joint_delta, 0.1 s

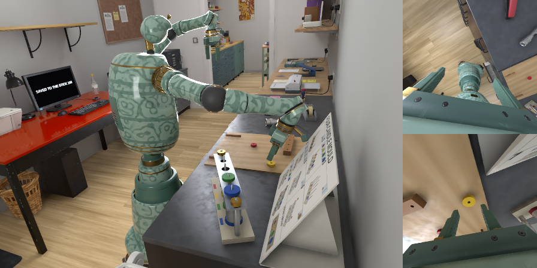R joints 63 86 -68 73 141 -112 78, 341 -585 62, -21 28 -94, -83 -56 2, 50. L joints 135 24 -101 86 165 -121 102, 474 110 368, 0 0 -100, 0 -100 0, 110. Torso joints 308. Base. Camera -294 -1334 569, 38 84 -38, 89 -44 -8

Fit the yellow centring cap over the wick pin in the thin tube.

R491497496497489522485500 B500500500
